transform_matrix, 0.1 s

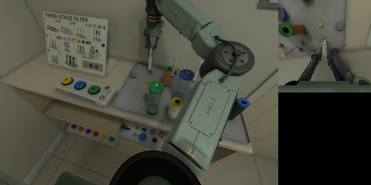R 791 140 996, 0 0 -100, 12 99 0, 14. Base. Head 18 49. Camera 230 24 1327, 62 20 -75, 31 -95 0
matrix: -0.993 0.122 0.003 0.791 0.122 0.993 0.003 0.140 -0.003 0.004 -1.000 0.996; gripper: 0.014
base: 0.000 0.000 0.000
head: 0.313 0.855

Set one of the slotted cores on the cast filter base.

matrix: -0.993 0.121 0.002 0.770 0.121 0.993 -0.001 0.176 -0.002 -0.001 -1.000 1.007; gripper: 0.008
head: 0.312 0.854
